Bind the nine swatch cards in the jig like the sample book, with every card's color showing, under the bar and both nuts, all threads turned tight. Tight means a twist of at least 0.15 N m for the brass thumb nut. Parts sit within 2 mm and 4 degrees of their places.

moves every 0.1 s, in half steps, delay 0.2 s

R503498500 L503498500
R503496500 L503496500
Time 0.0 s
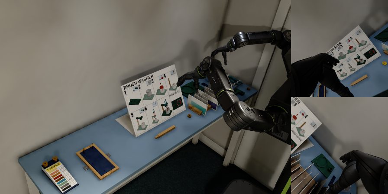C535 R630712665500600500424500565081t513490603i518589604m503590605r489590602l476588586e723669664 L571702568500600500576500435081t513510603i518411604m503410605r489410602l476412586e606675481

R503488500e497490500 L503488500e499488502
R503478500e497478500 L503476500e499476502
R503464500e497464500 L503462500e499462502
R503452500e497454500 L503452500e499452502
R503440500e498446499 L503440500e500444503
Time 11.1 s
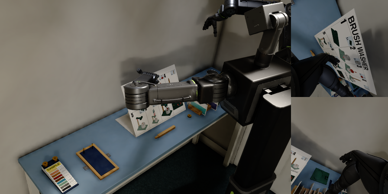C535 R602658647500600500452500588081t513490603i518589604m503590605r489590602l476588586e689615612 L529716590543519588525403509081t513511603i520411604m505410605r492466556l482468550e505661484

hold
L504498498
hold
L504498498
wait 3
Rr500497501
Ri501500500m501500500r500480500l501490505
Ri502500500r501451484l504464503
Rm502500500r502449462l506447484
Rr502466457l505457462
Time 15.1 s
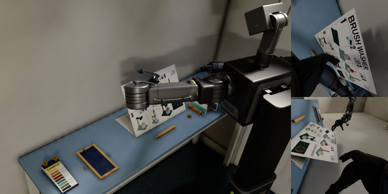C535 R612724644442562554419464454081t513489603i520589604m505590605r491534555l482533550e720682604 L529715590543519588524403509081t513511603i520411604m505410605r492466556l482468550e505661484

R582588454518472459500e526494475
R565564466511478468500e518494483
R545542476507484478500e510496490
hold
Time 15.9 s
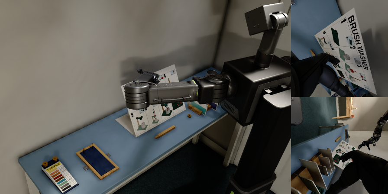C535 R632747633451571551428500431081t513489603i520589604m505590605r491534555l482533550e728682596 L529715590543519588524403509081t513511603i520411604m505410605r492466556l482468550e505661484

hold
hold
R502498497
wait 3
Rt500501500i500496501m500498500
Rt500507501i500490501m500493500
Rt500511501i500486501m500488500
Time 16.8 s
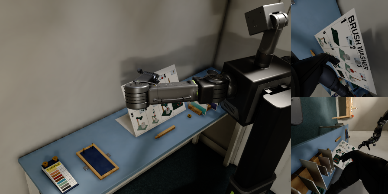C535 R632746632451571551428500431081t513489603i520589604m505590605r491534555l482533550e728682596 L529715590543519588524403509081t513511603i520411604m505410605r492466556l482468550e505661484

Rt500515501i500488500m500488500
Rt500513500i500489500m500488500
Rt500512500i500489500m500488500
Rt500513500i500488500m500488500
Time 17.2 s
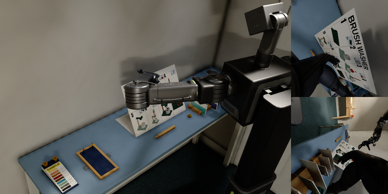C535 R632746633451571551428500431064t513500605i520575606m505579605r491534555l482533550e728682596 L529715590543519588524403509081t513511603i520411604m505410605r492466556l482468550e505661484

Rt500513500i500488500m500488500
Rt500511500i500495500m500488500
Rt500508500i500494500m500495500
Rt500503500m500495500
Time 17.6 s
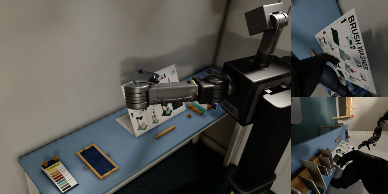C535 R632746633451571551428500431039t513513605i520563606m505566605r491534555l482533550e728682596 L529715590543519588524403509081t513511603i520411604m505410605r492466556l482468550e505661484

Rt500499500i500498500m500499500
Rt500504499i500497499m500495499
Rt500501500i500499500m500499500
Rt500505499i500497499m500498499
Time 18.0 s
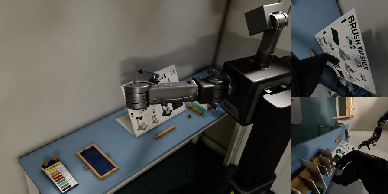C535 R632746633451571551428500431022t513522605i520556606m505557605r491534555l482533550e728682596 L529715590543519588524403509081t513511603i520411604m505410605r492466556l482468550e505661484

R501500498t500499500i501500500m500500501
R501502498t500499500
R501504498t500499500i500501500
R500504497
R500506497m500500499
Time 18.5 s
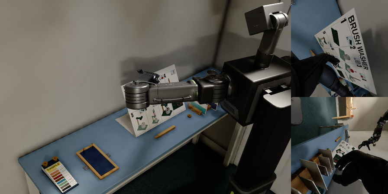C535 R632747633451571551428500431018t513524604i520554605m505555606r491534555l482533550e728682596 L529715590543519588524403509081t513511603i520411604m505410605r492466556l482468550e505661484

hold
R501506498
hold
R502506497
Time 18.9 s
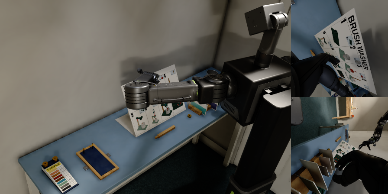C535 R632748632451571551428500431018t513524604i520555605m505555605r491534555l482533550e728682596 L529715590543519588524403509081t513511603i520411604m505410605r492466556l482468550e505661484

R502506497
R502506497
R501506498
hold
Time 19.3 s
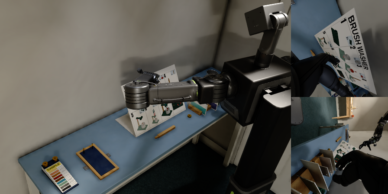C535 R632749632451571551428500431018t513524604i520555605m505555605r491534555l482533550e727683596 L529715590543519588524403509081t513511603i520411604m505410605r492466556l482468550e505661484

R501504498
R501504498
R501506498
R501506498502500501500
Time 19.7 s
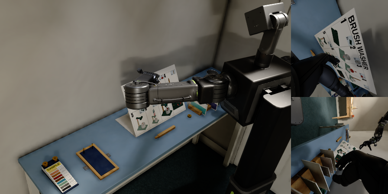C535 R632750632451571551428500431018t513524604i520555605m505555605r491534555l482533550e727684596 L529715590543519588524403509081t513511603i520411604m505410605r492466556l482468550e505661484

R501506498
R501504498
R501504498
hold
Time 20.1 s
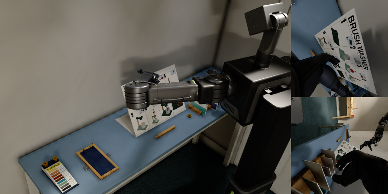C535 R633751632451570551428500431018t513524604i520555605m505555605r491534555l482533550e727684595 L529715590543519588524403509081t513511603i520411604m505410605r492466556l482468550e505661484

R501502498
hold
hold
hold
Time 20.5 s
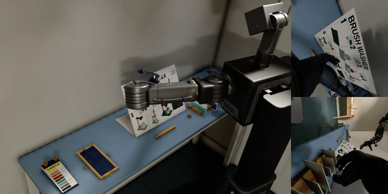C535 R633752632451570551428500431018t513524604i520555605m505555605r492534555l482533550e727685595 L529715590543519588524403509081t513511603i520411604m505410605r492466556l482468550e505661484

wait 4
R502506497
R502514497
R504528495
R504540495
R504550495
R502556494
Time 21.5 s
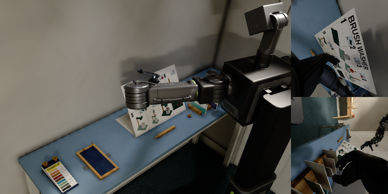C535 R633754632451570551428500431018t513524604i520555605m505555605r491534555l482533550e726686595 L529715590543519588524403509081t513511603i520411604m505410605r492466556l482468550e505661484

R504552495
R504544495t500501500i500499500m500498500
R502530497t500504500i500497500m500496500
R501518498m500496500
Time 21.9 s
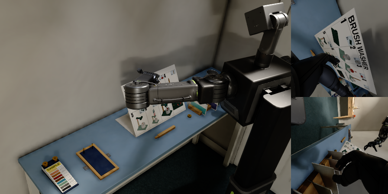C535 R633763632451570551428500431018t513524604i520555605m505555605r491534555l482533550e724692593 L529715590543519588524403509081t513511603i520411604m505410605r492466556l482468550e505661484

Ri500497500m500496500
Rt500503500i500496500m500496500
R501500498498500499500m500496500
Rt500503500i500496500m500495500
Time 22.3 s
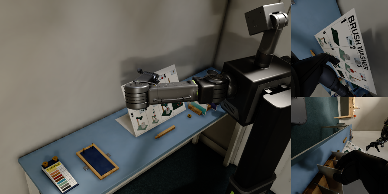C535 R633767631451570551428500431011t513527604i520552605m505551605r491534555l482533550e723695592 L529715590543519588524403509081t513511603i520411604m505410605r492466556l482468550e505661484

Rt500503500i500496500m500495500
Rt500503500i500496500m500495500
Rt500503500i500496500
Rt500499500i500496500m500499500
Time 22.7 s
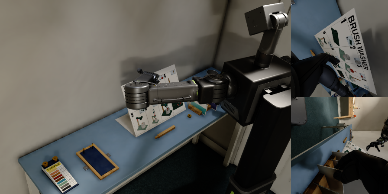C535 R633767631451571551428500431005t513530604i520548605m505546605r491534555l482533550e723695593 L529715590543519588524403509081t513511603i520411604m505410605r492466556l482468550e505661484

Rt500503499i499500500m500498499
Rt500507498i499499499m499496498r500500498l501500499
Rt501512496i499497498m499495497l501500498
Rr500500497
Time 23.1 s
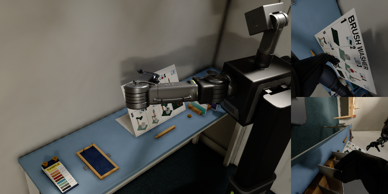C535 R633767631451571551428500431001t513530604i520544605m506544606r491534555l482533550e723695593 L529715590543519588524403509081t513511603i520411604m505410605r492466556l482468550e505661484

R501496498i499496498m500494496l501500498
R501490498m500494497r500500498l500500498
R501476498r500500498
R501458498502500501500r500500498l500500498
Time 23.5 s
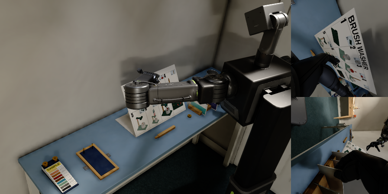C535 R633767631451571551428500431000t513533604i519544604m505543605r492534553l482533548e723695593 L529715590543519588524403509081t513511603i520411604m505410605r492466556l482468550e505661484

R500434500
R500410500m499493497r500500498l500501498
R498390499
R500376497
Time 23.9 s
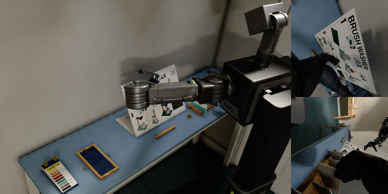C535 R633759632451571551428500431000t513533604i519544604m506543605r492533550l482533545e725691594 L529715590543519588524403509081t513511603i520411604m505410605r492466556l482468550e505661484

R494374491498496503500m499494497r500501498l500501499
R484378481496490509500
R468390466490482517500
R448404449484474528500
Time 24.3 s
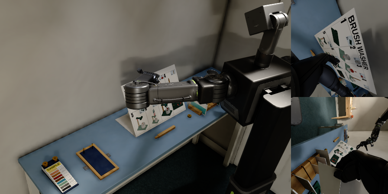C535 R633739631450571551428499431000t513533604i519544604m505542605r492534548l482535544e730678596 L529715590543519588524403509081t513511603i520411604m505410605r492466556l482468550e505661484

R427420433479468534500
R410434423479466539500
R395450419481468536500r500501499l500500499
R384466418484472531500
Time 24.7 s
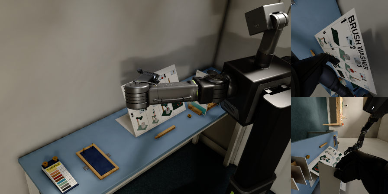C535 R623723622434566536440483422000t513533604i519544604m504542605r492534548l482535543e730675596 L529715590543519588524403509081t513511603i520411604m505410605r492466556l482468550e505661484

R372478417486478525500
R366488415488482519500
R362492417491486516500
R361496416492486514500
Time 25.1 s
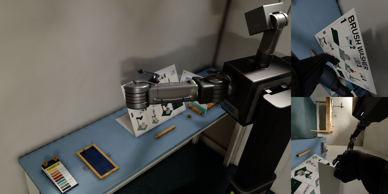C535 R603718608419556519457466416000t513533604i519544604m504542605r492535547l481535542e720688601 L529715591543519588525403509081t513511603i520411604m505410605r492466556l482468550e505661484

R367496421492488514500
R379498428493488512500
R401498441494492511500
R429498455497494508500t500510497r499501500
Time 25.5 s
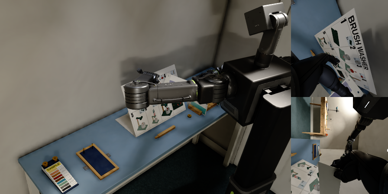C535 R582717596414551510466459415000t513533604i519544604m504542605r492535547l481535542e700700606 L529715590543519588524403509081t513511603i520411604m505410605r492466556l482468550e505661484

R456498472
hold
hold
hold
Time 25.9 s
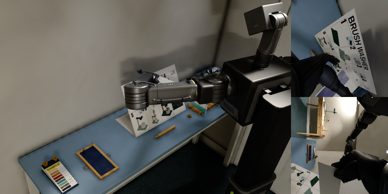C535 R567716587412547505472455415000t513533604i519544604m504542605r491536547l481535542e686705607 L529715590543519588524403509081t513511603i520411604m505410605r492466556l482468550e505661484

hold
hold
hold
hold
hold
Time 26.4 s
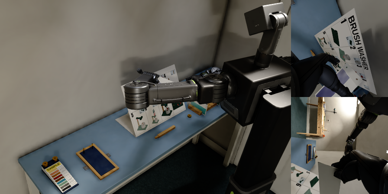C535 R567716587412547505472455415000t513533604i519544604m504542605r491536547l481535542e685705607 L529715590543519588524403509081t513511603i520411604m505410605r492466556l482468550e505661484

hold
R506500499
Rt499510496i500496499m500494496
hold
hold
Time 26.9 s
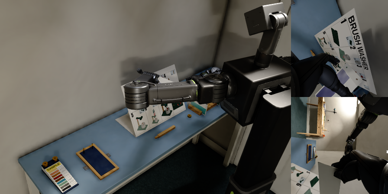C535 R567716587412547505472455415000t513533604i519544604m504542605r491536547l481535542e685705607 L529715590543519588524403509081t513511603i520411604m505410605r492466556l482468550e505661484

L503500502498500499500
L505504506495502496500
L509512514489504494500
L513518522484506491500
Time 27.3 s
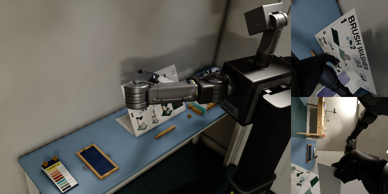C535 R567717587412547505472455415000t513533604i520545605m505543605r491536547l481535542e685705607 L529715590543519588524403509081t513511603i520411604m505410605r492466556l482468550e505661484

L517522530483506490500
L519522534483506490500
L521520536486504492500
L522516534485502496500
